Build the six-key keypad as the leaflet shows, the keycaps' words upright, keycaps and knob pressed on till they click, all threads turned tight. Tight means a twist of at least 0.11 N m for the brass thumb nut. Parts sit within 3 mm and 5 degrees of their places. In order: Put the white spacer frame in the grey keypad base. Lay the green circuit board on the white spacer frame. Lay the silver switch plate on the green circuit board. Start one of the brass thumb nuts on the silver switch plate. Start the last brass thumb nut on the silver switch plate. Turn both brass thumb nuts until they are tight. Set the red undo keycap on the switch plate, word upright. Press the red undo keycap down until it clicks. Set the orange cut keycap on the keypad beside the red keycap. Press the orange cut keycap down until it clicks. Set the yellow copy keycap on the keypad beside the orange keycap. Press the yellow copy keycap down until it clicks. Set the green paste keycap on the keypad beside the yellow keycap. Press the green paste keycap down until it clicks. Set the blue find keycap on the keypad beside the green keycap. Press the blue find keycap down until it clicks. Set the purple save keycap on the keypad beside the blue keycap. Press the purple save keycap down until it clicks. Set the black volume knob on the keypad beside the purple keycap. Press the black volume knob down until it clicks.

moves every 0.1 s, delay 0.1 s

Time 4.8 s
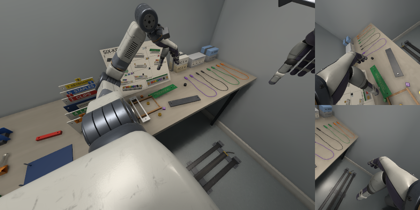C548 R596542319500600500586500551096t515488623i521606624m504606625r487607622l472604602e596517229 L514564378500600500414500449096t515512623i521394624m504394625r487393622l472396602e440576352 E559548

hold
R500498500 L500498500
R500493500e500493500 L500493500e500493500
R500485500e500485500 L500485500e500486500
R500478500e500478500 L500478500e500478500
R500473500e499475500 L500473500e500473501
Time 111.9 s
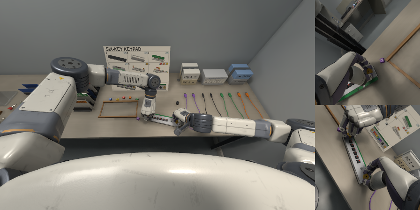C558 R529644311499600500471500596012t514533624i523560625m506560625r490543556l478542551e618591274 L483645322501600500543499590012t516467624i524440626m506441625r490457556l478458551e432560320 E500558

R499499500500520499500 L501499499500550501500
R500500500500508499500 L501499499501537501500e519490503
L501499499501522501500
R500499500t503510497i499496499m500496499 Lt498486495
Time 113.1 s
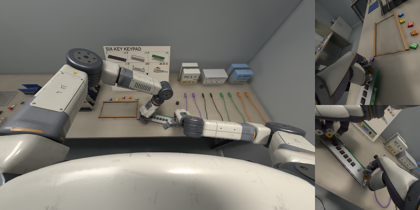C558 R529644311500600500489500599016t514530624i524561625m506562625r490543556l478542551e616593274 L484644322500600500586500550016t516468624i525437626m506438626r490457556l478458551e439556321 E500558

R501493499500457500500i500502500e529457497 L500492500500454500500t500501500
R501494500500450500500m500502500r500499501l500499501 L499494501500443500500i500499500m500498500r500501501l500501501
R501496500500450501500t501499500i500501500m500501500r500500503 L499496501500439500500t500501500r500501502l500500503e460508492
R500498500499455501500r500499505l501498505 L498499501500438500500i499500499r500502506l500501503e455507489
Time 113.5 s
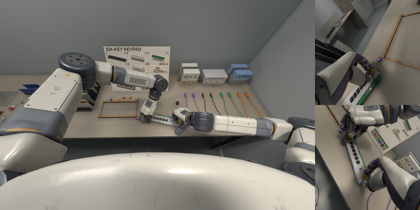C558 R529642311501600500437500578021t514529624i524564625m506565625r490543556l478541551e625578274 L484642322500600500540500592021t516470624i524435626m506435626r490457556l478459551e427560320 E500558

R500499501499461501500r500497505l501499503 L498499501500439500500r500501504l501502506
R500499501500466500500r500498505l501499506 L498500500500439499500r500502506l501501503e448502482
R501500501500469500500r500499504 L499500500500439499500r500501505l500500503
R500500500500470500500l500499504 L499500500501440499500l500500502e452495478
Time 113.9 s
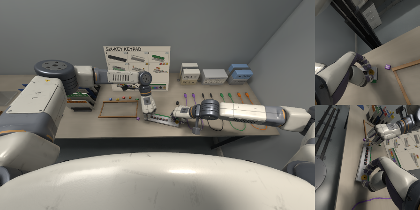C558 R529641311501600500407501537022t515528624i524565625m506565625r490540563l479539557e626568279 L483641322499600500458500591022t515471624i523435625m506434626r490460563l478460557e408561313 E500558

R500500500499471500500r500500502l500500502 L499500500501442500500
R500499500499469500500 L499499500501446499500r500500501
R500500500499467501500r500500501 L500500499500452499500l501501501e472483484
R500500500500462501500 L500500499500461499500
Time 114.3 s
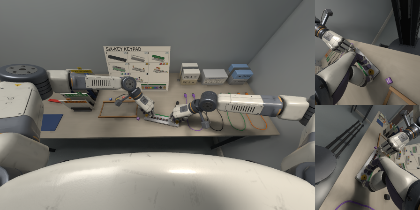C558 R530641311501600500400501496022t515528624i524565625m506565625r490540566l478539560e623564286 L483641323499600500407499536022t515471624i523435625m506434626r490460566l478460559e394556306 E500558

R500500501500456500500 L500500499500469500500
R500500501500448500500 L500500499500475500500
R499500500500441500500e463504536 L500500499500480499500e496493497
R499500500499438500500 L500500499500482499500e492507493
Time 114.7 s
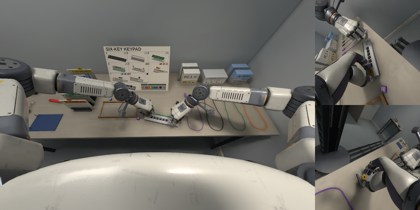C558 R529641312500600501421500438022t515528624i524565625m506565625r490540566l478539560e612566297 L483641322499600500400499496022t515471624i523435625m506434626r490460566l479461559e392550305 E500558

R499500500500437499500 L499500499500481500500
R499500500500436499500e452498533 L499500499500476500500
R500500500500436499500 L500500500500471500500
R500500501500436499500e454493525 L500500500500466500500
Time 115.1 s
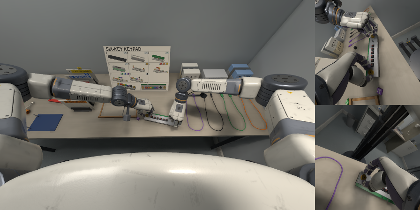C558 R529641311499600500495500400022t515528624i524565625m506565625r490540566l478539560e595566310 L483641322500600500405500468022t515471624i523435625m506434626r490460566l479461559e387559299 E500558

R500501500500436499500 L500500500501461500500
R500504500500443499500e466493515 L500500500501455500500
R500509500500454499500e473497510 L500500500501449500500
R501510500501470499500e482498506 L501503501501452500500
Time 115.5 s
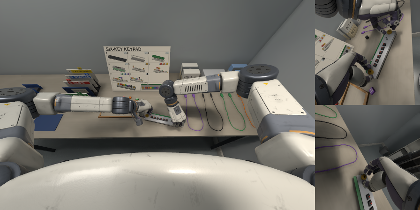C558 R529642311500600500569500427022t515528624i524565625m506565625r490540566l478539560e581564316 L483642322500600500436500423022t515471624i523435625m506434626r490460566l479461559e388576294 E500558

R501507500501485500500 L502508500501460500500
L501510500500474500500
R500500500500500500500 L501506500500487501500
L500502500
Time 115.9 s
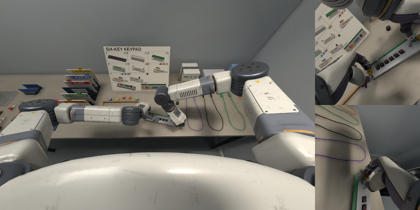C558 R529645311500600500582500442022t515528624i524565625m506565625r490540566l478539560e579564317 L483644322501600500479500402022t515471624i523435625m506434626r490460566l479461559e394586294 E500558

hold
hold
R500501500500501500500t500504500i500496500m500495500 L500501500500501500500t500496500i500504500m500506499
R500501500500502500500 L500501500500502500500
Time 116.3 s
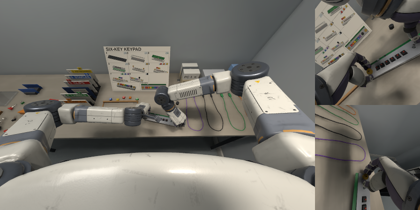C558 R529644311500600500581500442020t515529624i524564625m506564625r490540566l478539560e579564317 L483644322500600500480500402020t516471624i523436625m506436626r490460566l479461559e395586294 E500558

R500501500500503500500t500504500i500496500m500495500 L500501500500503500500i500504500m500506499
R500500500500504500500t500504500i500495500m500499500 L500500500500504500500t499497500i500499500m500499500e497494502
R500500500500512500500t501500500i499500500 L500500499499510500500t500496499i500502499m500502499
R500500500500522500500t501506498i499498499m500496498r500500499l501500499 L500500500499519500500t501491497i499505498m500505498r500500497l500500498
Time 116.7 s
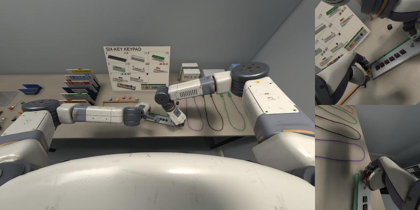C558 R529644311500600500577500436015t515531625i524561626m506562626r490540566l478539560e580564316 L483644322500600500473500404015t515468624i524437625m506438625r490460566l479461559e393584295 E500558

R500500501500539500500t501510497i499496498m500494497r500500497l501500497 L500500500500534500500
R500500500500553501500e531507487 L500500500500546500500r500500497l501500497e478464499
R501500500500561501500i499494498m500494498r500500497l501500497 L500500500500549499500t500492498m499505498r500500497
R501500500500563501500r500500497l501500498 L501500500499545499500t500491498i499506499m499506498l501499497e494456513
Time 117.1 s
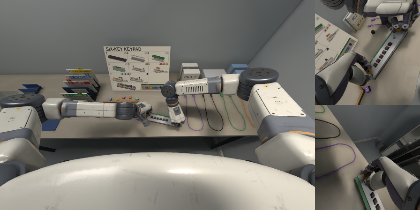C558 R529645311500600500522500403013t515533624i524561625m507560625r490540563l479539557e591567311 L483645322499600500427499431013t516467623i523438625m506440625r491460562l479461556e386572295 E500558

R501500500500563500500t501509497l500500498 L501500499499540499500t500489497m500507498r500500497
R501500500500563500500t501510497r500500497l500500498e547501469 L501500499500536499500t500488496r500500497l500500498
R501500500500563500500t501512496m499494497l500500498 L500500500500530500500t500487496i499506498m500506497l500500498
R501500499501562500500t501513496i499493498m499493497r500501497l500501498 L500500500500525500500m500507497r499499497l500500498e520468520
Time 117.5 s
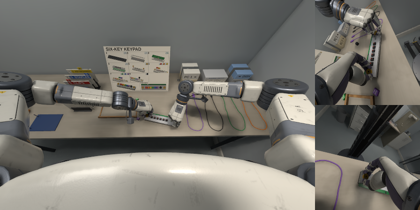C558 R530645312501600500441500419012t515533624i524561625m506560625r490540559l479539554e608569300 L483645322500600500403500474012t515467624i523439625m506440625r491460559l479460553e390555303 E500558

R500500499501559500500t501514496l500501498e539494465 L500500501500520500500t501487496l500499498e512485511
R500499499501554501500r500501498 L500500500500518500500e504501503
R500499499500546501500t502514496r500501498l500501499 L500500500500520500500
R500500499500540501500t502511497i498494499m500494498l500501499 L500500500500524500500m500506497r500498499l500499499
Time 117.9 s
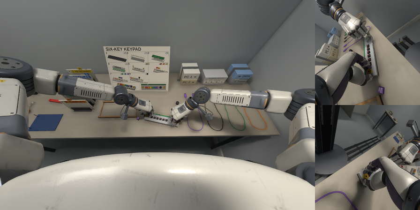C558 R530645312501600500402501481012t514533624i524560625m506560625r490541557l478541552e621566287 L483645322499600500400499501012t516467624i523439625m506440625r490459557l479459552e393552306 E500558

R500500499500534500500t502509497i499496498m500495498r499501499 L501500500500531500500
R499500500500531500500r499502499l500501499 L501500500499537500500
R499500500500529500500t502510497i499495498 L501500500499546500500e522517512
R499500499500529500500t502512497i499494499m500494498 L501500500500553500500
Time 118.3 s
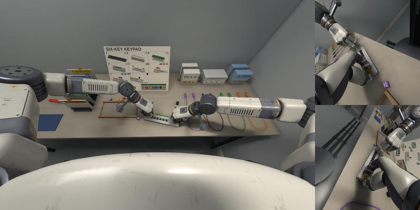C558 R530645311500600500403500524012t514533624i524560624m506560625r490543556l478542551e625567281 L483645322499600500412500547012t516467624i523439625m506440625r490457556l478459551e398560307 E500558

R500500499500531500500t502514496 L501500500500558499500e542508522
R500500499500534500500t503515495m500493497 L501500500500560500500
R500500499500538500500i498494498 L501500499500561500500t499486495e551501521
R499500500501542500500 L502500499500561500500
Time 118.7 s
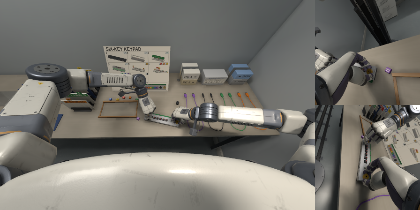C558 R530644311500600500419500559012t514533624i524560625m506560625r490543555l478542551e626573276 L483644322500600500463500593012t517467624i523439625m506441624r490457556l478459551e410562313 E500558

R499500500501549500500 L501500499500562501500e550494515
R499500500501553500500 L501500499501563501500
R499499500500547500500e470540506 L501499499501562501500e541488509
R499499500500536499500 L501499499501560500500
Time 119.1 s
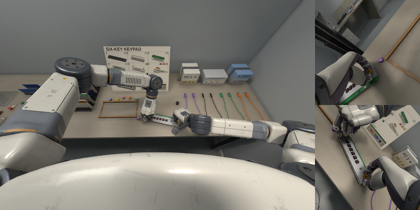C558 R529645311499600500471500596012t515533624i523560625m506560625r490543555l478542551e621587272 L483645322500600500544500590012t517467624i523439625m507441624r490457556l478459551e428561319 E500558

R499500500500520499500 L501500499501550500500t498487496m499505498e527486505
R499500499500508499500 L501500500501538500500
L501499500501522501500
hold
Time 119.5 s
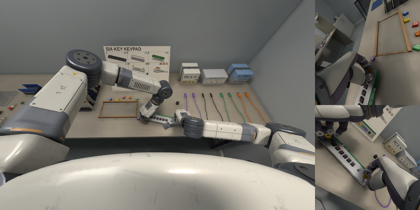C558 R529644311500600501496499600012t514533624i523560625m506560625r490543555l478542551e614596274 L484644322500600499589500546012t516466624i523438625m506440625r490457556l478459551e440556321 E500558

hold
Rt502511497i499495498m500495498 L500500500501499499500t498491497i499506498m500505498
R499499500500497500500t501504499i500498499m500498499 L500499500501497499500t499497499i500502499m500502499
R500497500500488500500t500499500i500501500m500501500 L500497500501488500500t500501500i500499500m500499500
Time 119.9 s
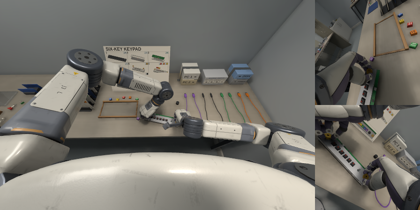C558 R529644311500600500495500600013t514532624i524560625m506560625r490543555l478542551e614596274 L484644322500600500589500546013t516466624i524438625m506440625r490457556l478459551e440556321 E500558

R500494500500477500500t500497500i500503500m500503500 L500494500500477500500t500503500i500497500m500497500
R500492500500463500500t500497500i500504500m500503500 L500493500500461500500
R500493499499452499500i500503500e528454499 L500493501500448500500e472505497
R501495500499449500500i500502500m500502500r500498502l501499502e524454502 L499495501500441500500t500501500m500498500r500501502l500501501e466505493
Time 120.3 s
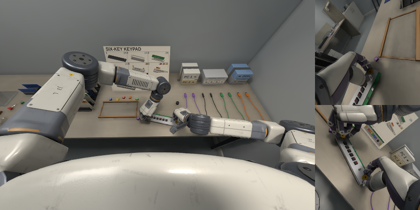C558 R529642311501600500452500588020t514529624i524564625m506564625r490543555l478542551e622584274 L484642322500600500558500581018t516469624i524435625m506437625r490457556l478459551e433559321 E500558

R501497501499453500500m500502500r500499504l500499503e516460506 L499497501500439500500t499502500r500501504l500501503e459505491
R501499500500459501500i500501500r500498507l501498506 L498500501500439500500r500503505l501502506
R500499500500463501500t501499500l500499503 L499500501500439500500t499502501m501499500r500501506e450504484
R500500501500467501500r500500504 L498500500501439499500l500500503
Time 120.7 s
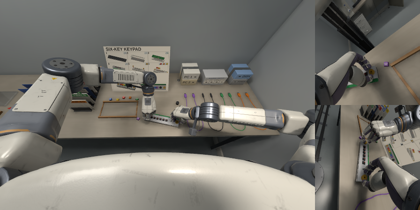C558 R529641311500600500411500546022t514529624i524565625m506565625r490541562l478540556e627571276 L484641322499600500479500598021t515471624i524435625m506435625r490460562l479461556e416561316 E500558

R501500501500469500500r500500502l500500502 L499500500501439499500r500499503l500500503e448496478
R501500501500471500500r500500502 L499500500500441499500r500500502l500500502
R500500500499471500500r500500502 L499500500500444499500r500500502
R500500500499469500500r500500502l501500501 L499500499501450500500l500500501e468484482
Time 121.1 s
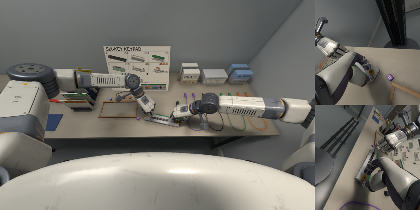C558 R530641311500600500400500507022t515528624i524565625m506565625r490541565l478540558e625565283 L483641323499600499415500552022t515472625i524435625m507435625r490460565l478461559e398559308 E500558

R500500500500465500500r500499501l501500501 L499500499501457500500
R500500500500458500500r500499501 L500500499501465499500
R500500500500451500500l500499501 L500500499500471499500
R499500501499445500500e467505534 L500500499500477499500e495492496
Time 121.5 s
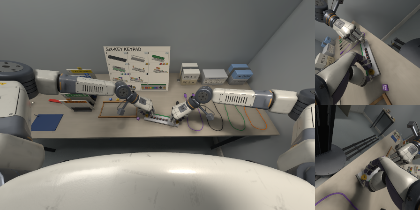C558 R530641312500600501411501454022t515528624i524565625m506565625r490540566l479540559e618566292 L483642323500600500400500504022t515472625i524435625m507435625r490459566l478461559e392552305 E500558

R499500501499440500500 L500500499500480500500
R499500501500437500500e456500537 L500500499499480500500
R499500500500436500500 L500500499500478500500
R500500500500437499500e452496531 L500500499500474500500
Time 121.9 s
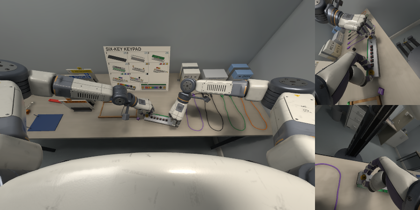C558 R529641312499600500474500403022t515528624i524565625m506565625r490540566l478539559e601567305 L483641322500600500403500476022t515472625i524435625m507435625r490459566l478461559e389554302 E500558

R500500500500437499500 L499500499500469500500
R500500500501436499500e456492523 L499500501500463500500
R500503500501438499500 L500500501501459500500
R500507500501448499500 L501500501501453500500
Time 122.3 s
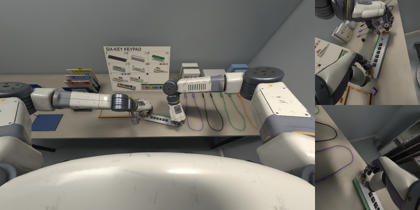C558 R529641312500600500555500417022t515528624i524565625m506565625r490540566l478539559e585564314 L483641322500600499424499435022t515472625i524435625m507435625r490459566l478461559e386569295 E500558

R500510500500461499500e477497508 L501501500501450500500e519541498
R501508500500479500500 L501506500501456500500
R500504500500492500500 L501509500501466500500
L501509499500481501500
